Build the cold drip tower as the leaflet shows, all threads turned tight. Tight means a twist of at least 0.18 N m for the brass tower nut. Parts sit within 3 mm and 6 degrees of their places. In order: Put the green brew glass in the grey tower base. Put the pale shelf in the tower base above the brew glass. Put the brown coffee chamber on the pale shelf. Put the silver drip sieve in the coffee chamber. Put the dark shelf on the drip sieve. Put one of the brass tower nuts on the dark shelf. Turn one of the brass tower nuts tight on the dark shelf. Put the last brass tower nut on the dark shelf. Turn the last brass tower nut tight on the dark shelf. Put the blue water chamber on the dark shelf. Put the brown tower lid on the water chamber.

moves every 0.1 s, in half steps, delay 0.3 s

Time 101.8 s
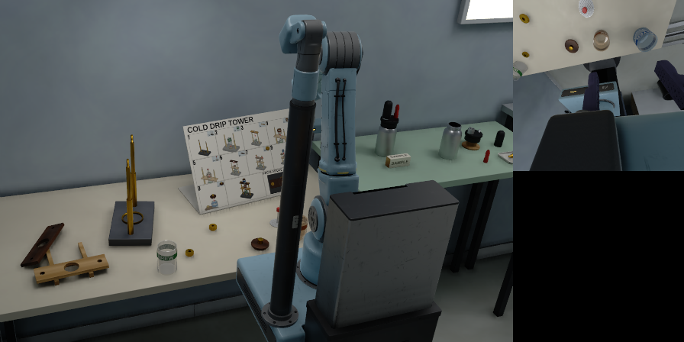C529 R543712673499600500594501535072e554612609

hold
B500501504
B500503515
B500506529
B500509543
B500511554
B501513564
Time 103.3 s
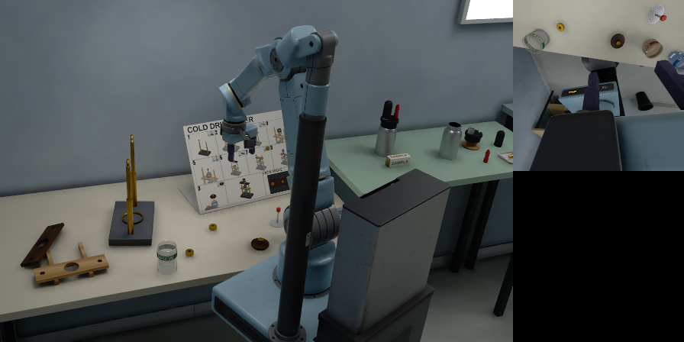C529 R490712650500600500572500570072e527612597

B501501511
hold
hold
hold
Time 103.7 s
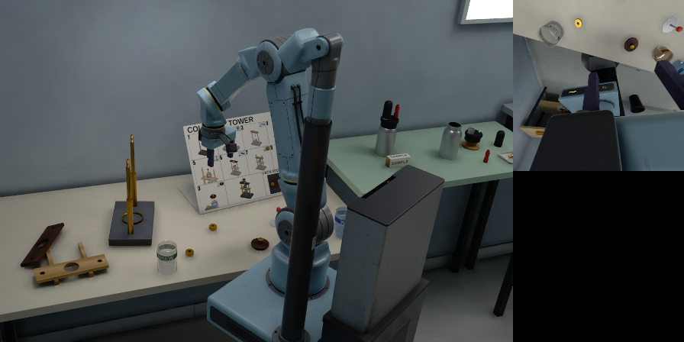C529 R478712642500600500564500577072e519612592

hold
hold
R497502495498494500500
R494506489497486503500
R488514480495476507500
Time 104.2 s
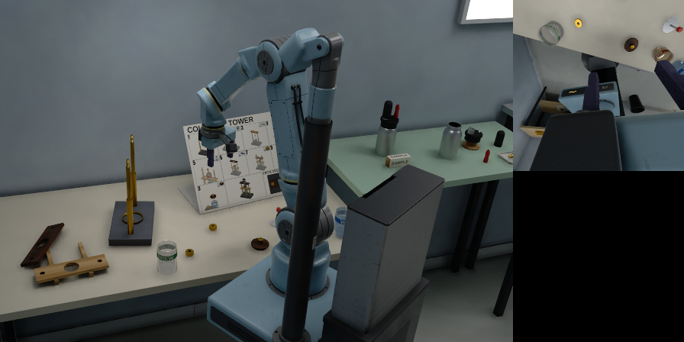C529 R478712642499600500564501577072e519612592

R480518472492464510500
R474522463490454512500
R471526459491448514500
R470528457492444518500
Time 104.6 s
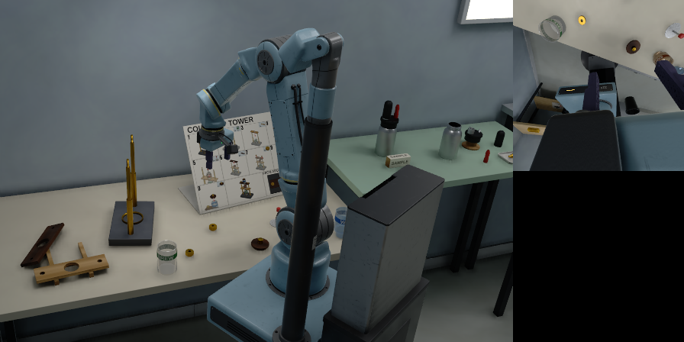C529 R477714640497600497556504583072e519612592

R470528455492444520500
R470526455492446520500
R470526455494446522500
R470526457495446524500
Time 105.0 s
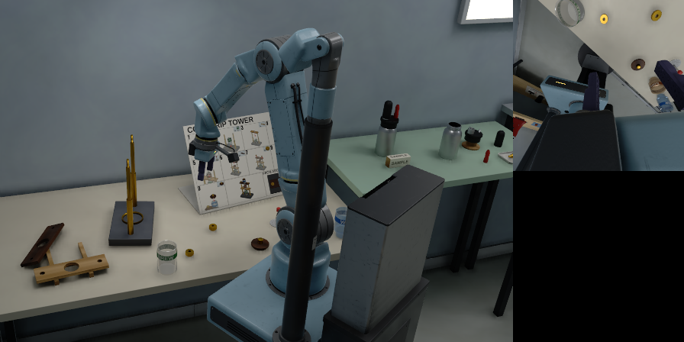C529 R470720630488598486514515598072e518614597

R472526457497448525500
R470528455498448527500
R470526457500450529500
R473524461500454527500
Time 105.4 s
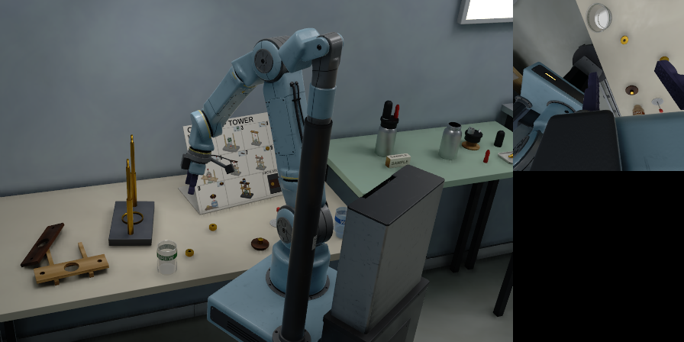C529 R464725621481595477476518595072e517615601

R478520464501460524500
R480516472500468520500
R485512479501476516500
R491510486501484512500
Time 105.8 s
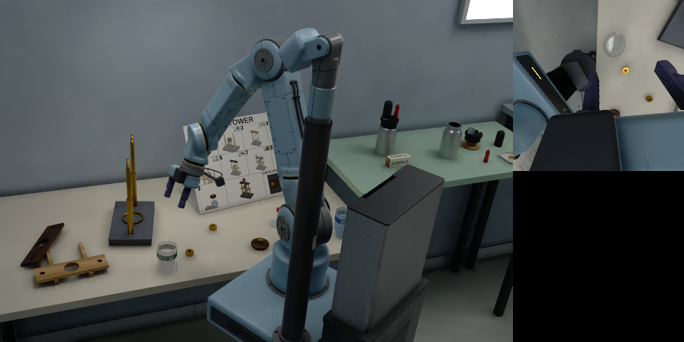C529 R457731611472590466436509577072e517620612

R494506491500490508500
hold
hold
hold
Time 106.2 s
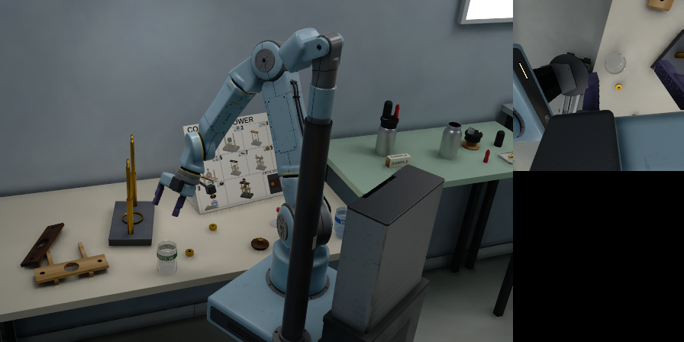C529 R454734607468587462425501566072e517623617

R500504500
R500514500e497514497
R500530500e499530494
R500544500e498542498
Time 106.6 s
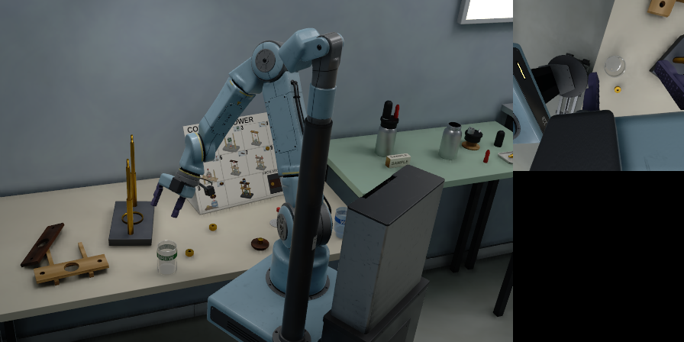C529 R454734606468586461423500564072e517623619

R500552500e495548507
R500550500e498546509
R500542500e500542502
R500540500e500540498
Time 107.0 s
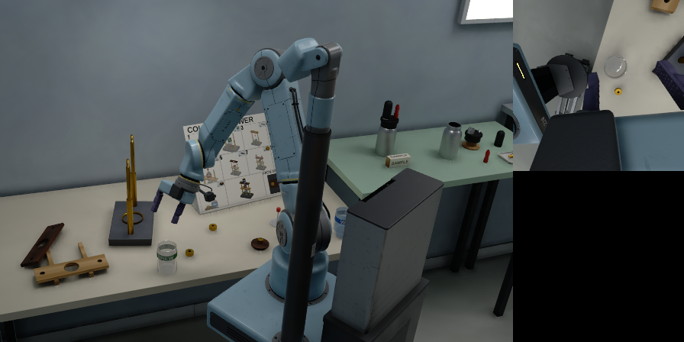C529 R454742606467586462423500564072e516632619

R500538500e500538498
R500538500e500538500
R500538500e502538500
R500532500e504534491
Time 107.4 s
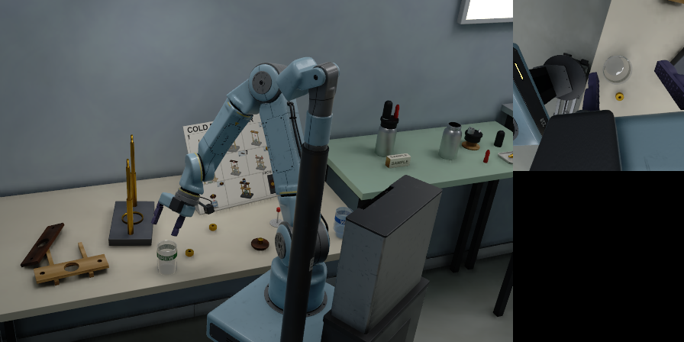C529 R454750606468586462423500564072e516639620

R500516500e505520487
Re503506493
hold
hold
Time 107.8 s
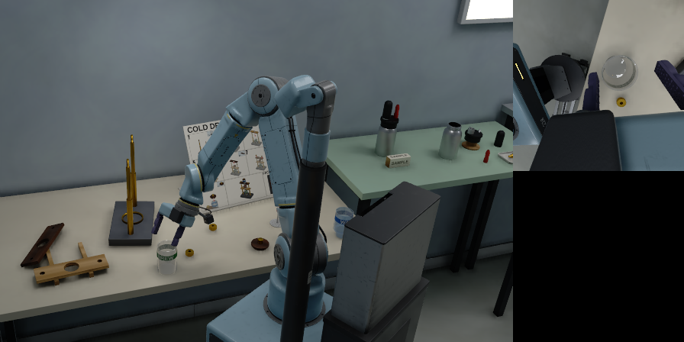C529 R454759606468586461423500564072e516647619

hold
R503508497
R505516497
R505526497
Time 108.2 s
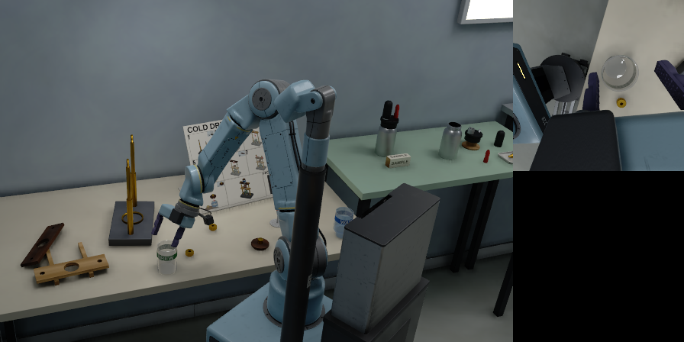C529 R454759606468586461423500564072e517648618

R503536497
R498538500
R495534503
R495524505
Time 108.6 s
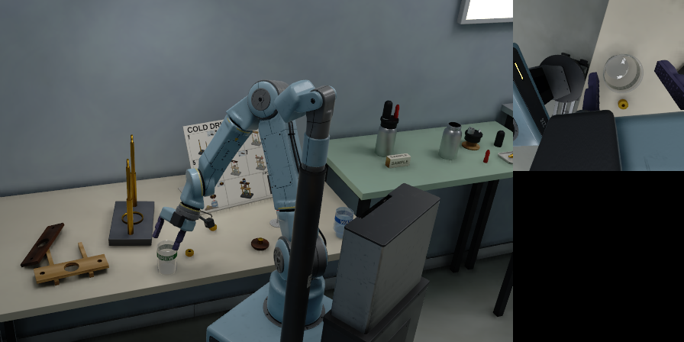C529 R455762606468586462423500564072e516650621

R497514505502500500500
hold
hold
R500500500500500500460
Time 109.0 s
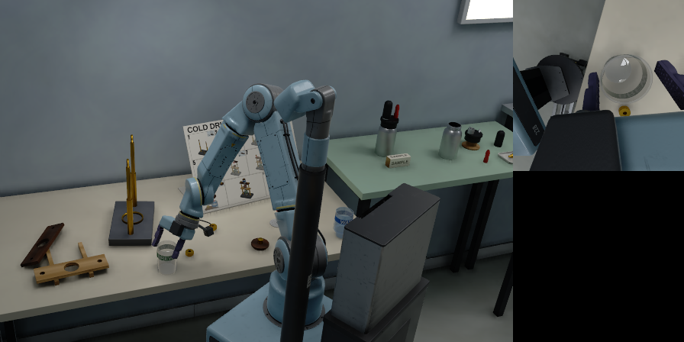C529 R454769606468586461423500564072e513655627

R500500500500500500460
R500500500500500500460
R500500500500500500460
R500500500500500500490
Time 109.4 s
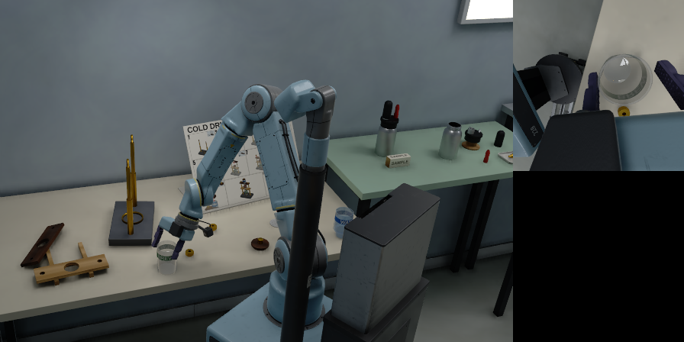C529 R454770606468587462423500564071e512656627

R500500500500500500490
R500500500500500500490
hold
hold
